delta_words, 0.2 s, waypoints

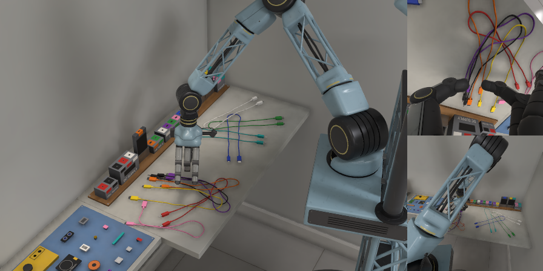R -80 1391 1620, -4 99 -15, -3 -15 -99, 23, tips 0 -24 158, 30 124 157, 0 22 160, -30 122 159. Base. Camera 2290, -1 61 79, 100 2 0

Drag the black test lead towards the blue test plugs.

R left 39 down 11 away 11 cw 11 open 1t500500500i500500500m500500500r500503498
